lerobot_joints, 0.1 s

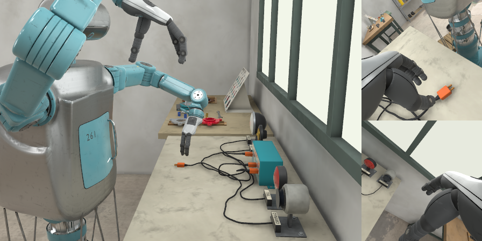R joints 129 38 -62 111 96 -115 74, 378 -158 478, 0 0 -100, 100 0 0, 96, tips 15 -12 123, 21 106 124, 4 106 125. L joints 90 87 -104 104 125 -69 -82, 323 381 72, -14 0 -99, -3 100 0, 35, tips 15 -21 124, 21 -72 125, 4 -72 125. Torso joints 321. Base. Camera 616 -950 533, -22 95 -24, 97 22 -2
{"right_j1.pos": 128.9, "right_j2.pos": 37.9, "right_j3.pos": -61.5, "right_j4.pos": 111.1, "right_j5.pos": 96.0, "right_j6.pos": -115.2, "right_j7.pos": 73.7, "right_grip.pos": 100, "right_thumb_x.pos": 15.0, "right_thumb_y.pos": -12.0, "right_thumb_z.pos": 123.1, "right_index_x.pos": 21.2, "right_index_y.pos": 105.6, "right_index_z.pos": 124.3, "right_middle_x.pos": 4.0, "right_middle_y.pos": 106.3, "right_middle_z.pos": 125.3, "left_j1.pos": 90.1, "left_j2.pos": 87.0, "left_j3.pos": -103.6, "left_j4.pos": 104.1, "left_j5.pos": 124.8, "left_j6.pos": -69.1, "left_j7.pos": -82.0, "left_grip.pos": 37, "left_thumb_x.pos": 14.6, "left_thumb_y.pos": -21.3, "left_thumb_z.pos": 124.1, "left_index_x.pos": 21.5, "left_index_y.pos": -71.6, "left_index_z.pos": 125.2, "left_middle_x.pos": 3.8, "left_middle_y.pos": -71.8, "left_middle_z.pos": 124.9, "t1.pos": 320.5, "forward.pos": 0.0, "left.pos": 0.0, "turn_left.pos": 0.0}

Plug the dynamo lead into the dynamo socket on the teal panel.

{"right_j1.pos": 128.9, "right_j2.pos": 37.9, "right_j3.pos": -61.5, "right_j4.pos": 111.1, "right_j5.pos": 96.0, "right_j6.pos": -115.2, "right_j7.pos": 73.8, "right_grip.pos": 100, "right_thumb_x.pos": 15.0, "right_thumb_y.pos": -12.0, "right_thumb_z.pos": 123.1, "right_index_x.pos": 21.2, "right_index_y.pos": 105.6, "right_index_z.pos": 124.3, "right_middle_x.pos": 4.0, "right_middle_y.pos": 106.3, "right_middle_z.pos": 125.3, "left_j1.pos": 89.6, "left_j2.pos": 87.4, "left_j3.pos": -103.8, "left_j4.pos": 104.3, "left_j5.pos": 124.7, "left_j6.pos": -68.5, "left_j7.pos": -82.3, "left_grip.pos": 37, "left_thumb_x.pos": 14.7, "left_thumb_y.pos": -21.1, "left_thumb_z.pos": 124.2, "left_index_x.pos": 21.5, "left_index_y.pos": -71.5, "left_index_z.pos": 125.2, "left_middle_x.pos": 3.4, "left_middle_y.pos": -72.3, "left_middle_z.pos": 125.1, "t1.pos": 320.5, "forward.pos": 0.2, "left.pos": 0.0, "turn_left.pos": 0.0}
